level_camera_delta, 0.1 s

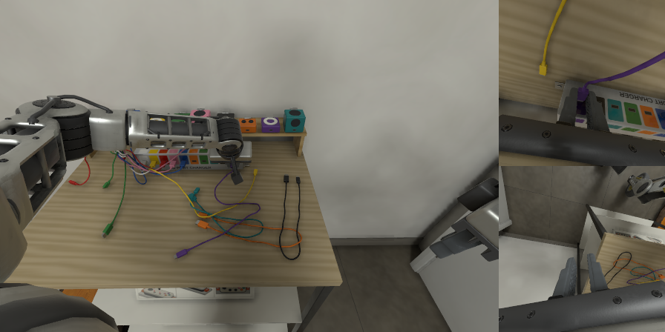R 300 311 166, -8 98 16, -90 0 -44, 19. L -51 454 516, -1 86 51, -100 -1 -1, 15. Base. Head 25 42. Camera 505, 0 67 74, 100 0 0

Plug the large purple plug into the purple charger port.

R500500501 L499500512501500500485 B500500500
